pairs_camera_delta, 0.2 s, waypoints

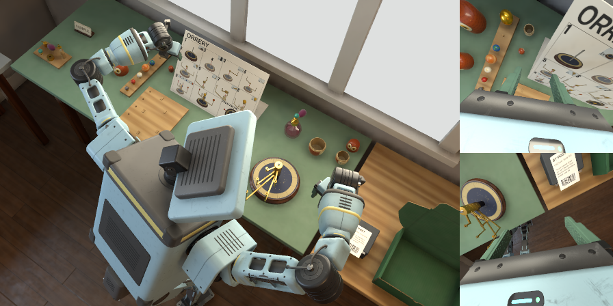R 323 180 1423, -3 48 88, 65 68 -35, 110. L -244 -417 1837, 12 15 98, 93 34 -16, 58. Base. Camera 1635, 2 -47 -88

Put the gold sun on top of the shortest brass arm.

R: position x=+0 y=+0 z=+0 | L: position x=-22 y=-24 z=+11 rotation rx=+2.9 ry=-0.7 rz=-3.6
